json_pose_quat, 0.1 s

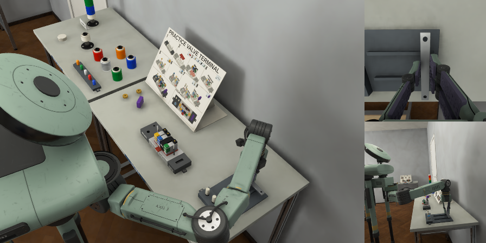R 737 -90 51, 0 0 -100, 99 11 0, 15. Base. Camera 152 -645 1115, 33 62 -71, 88 -47 1
{"arm": {"position": [0.737, -0.090, 0.051], "rotation": [0.001, -0.666, -0.746, -0.002], "gripper": 0.015}, "base": [0.000, 0.000, 0.000]}

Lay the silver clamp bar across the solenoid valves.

{"arm": {"position": [0.727, -0.076, 0.100], "rotation": [0.001, -0.699, -0.715, 0.001], "gripper": 0.007}}
